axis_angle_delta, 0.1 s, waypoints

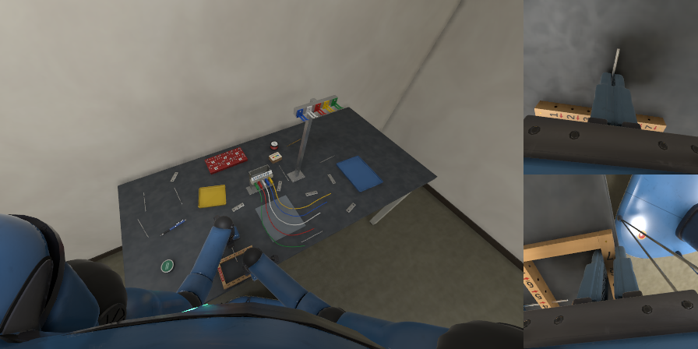R 288 66 16, 0 0 -100, -84 -54 0, 14. L 393 200 19, 0 0 -100, 54 -84 0, 3. Base. Camera 103 10 988, 60 8 -80, 13 -99 0

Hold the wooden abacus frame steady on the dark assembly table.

right position: 0.0 0.0 0.1; rotation: 0.93 0.35 0.05 0.5; gripper: 0.0
left position: -2.1 -1.3 0.0; rotation: -0.77 0.50 0.39 0.2; gripper: 0.5
base: 0.0 0.0 0.0
